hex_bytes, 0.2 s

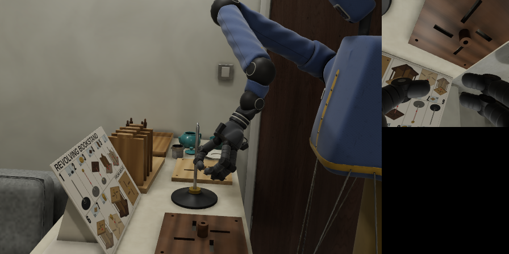R 56 386 1004, -54 80 -28, 45 -1 -89, 42, tips 0 -33 158, 15 32 160, -15 31 160. Base. Camera 581, 1 24 97, 100 -4 0

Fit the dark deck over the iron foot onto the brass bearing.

85A975A047C67A0790BA1800800800800800800800800800800800800
